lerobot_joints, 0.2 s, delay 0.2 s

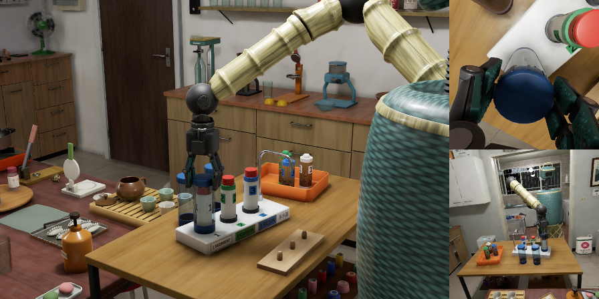R joints 128 9 46 98 131 56 116, 716 71 1077, 0 1 -100, -82 -57 0, 64. Torso joints 710. Base. Camera -454 936 1616, 74 -60 -29, -63 -78 -1
{"j1.pos": 127.9, "j2.pos": 9.1, "j3.pos": 46.2, "j4.pos": 98.1, "j5.pos": 130.5, "j6.pos": 55.9, "j7.pos": 116.4, "grip.pos": 57, "t1.pos": 710.1, "forward.pos": 0.0, "left.pos": 0.0, "turn_left.pos": 0.0}

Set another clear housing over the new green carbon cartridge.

{"j1.pos": 128.2, "j2.pos": 9.0, "j3.pos": 46.1, "j4.pos": 98.2, "j5.pos": 130.8, "j6.pos": 55.9, "j7.pos": 117.4, "grip.pos": 65, "t1.pos": 710.1, "forward.pos": 0.0, "left.pos": 0.0, "turn_left.pos": 0.0}
